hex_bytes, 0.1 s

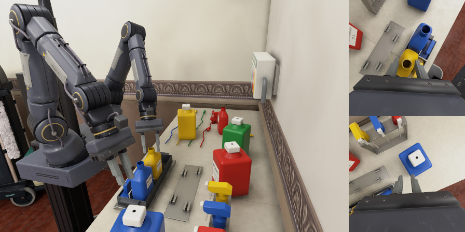R -143 341 465, 30 93 -22, -60 0 -80, 20. L -112 428 759, 6 89 -46, -99 0 -14, 43. Base. Camera 593, -2 35 94, 100 4 0

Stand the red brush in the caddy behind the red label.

800800800800800800D058138057DB8008008009B8800800800
